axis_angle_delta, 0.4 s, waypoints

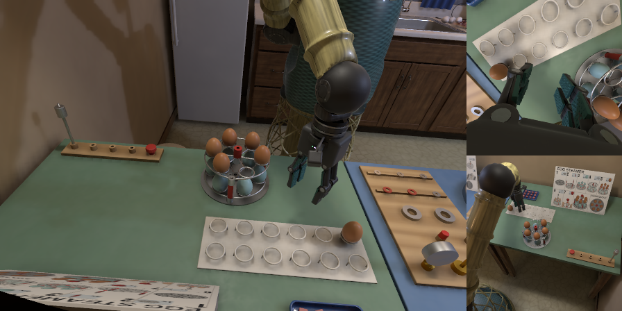R 743 63 130, -1 -1 -100, -37 -93 1, 53. Base. Camera 1211 59 541, -73 -28 -62, -41 91 6

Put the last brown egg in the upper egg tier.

position: 0.2 12.5 -4.1; rotation: -0.01 0.00 -1.00 12.9
base: 0.0 0.0 0.0
